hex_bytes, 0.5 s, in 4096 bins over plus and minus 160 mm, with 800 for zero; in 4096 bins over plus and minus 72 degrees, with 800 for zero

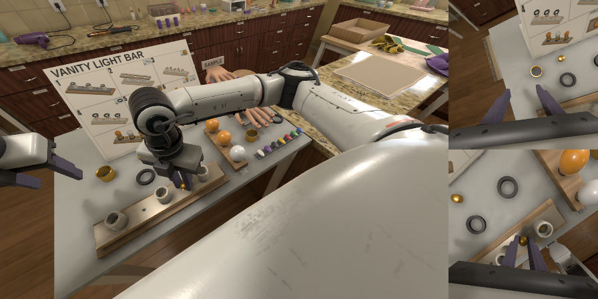R -115 423 208, 0 100 0, 97 0 -22, 24. L -396 340 182, -24 94 25, 92 13 37, 70. Base. Head -32 52. Camera 1331, 0 78 62, 100 0 0

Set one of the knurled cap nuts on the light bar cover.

80580380A7FB800AA1B2D80080080080080080074A800800800800800
